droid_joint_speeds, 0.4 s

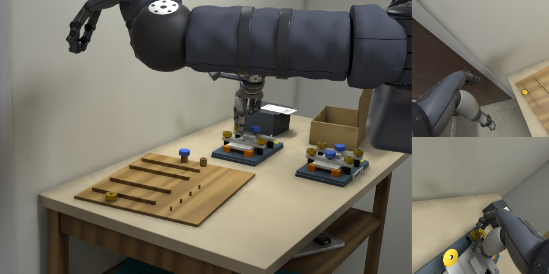R joints 49 70 -70 71 37 -62 92, 512 -653 62, 2 -8 -100, 32 -94 8, 39, tips 16 19 124, 24 73 126, 7 74 125, -10 40 66, -21 39 59. L joints 86 12 -67 86 49 -97 62, 611 -3 357, 0 0 -100, -100 0 0, 96, tips 15 12 123, 21 -106 124, 4 -106 125, -13 -107 122, -28 -104 102. Torso joints 751. Base. Camera 72 1142 578, 28 -92 -29, -95 -30 6

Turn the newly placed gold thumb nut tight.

[-0.03, 0.06, 0.03, -0.04, 0.25, 0.30, -0.48, 0.60, -0.003, 0.003, 0.000, 0.000, 0.000, 0.000, 0.000, 0.000, 0.000, 0.000, 0.000, 0.000, 0.000, 0.000, 0.000, 0.00, 0.00, 0.00, 0.01, 0.00, 0.00, 0.00, 0.00, 0.000, 0.000, 0.000, 0.000, 0.000, 0.000, 0.000, 0.000, 0.000, 0.000, 0.000, 0.000, 0.000, 0.000, 0.000, 0.000, 0.000, 0.000, 0.000]
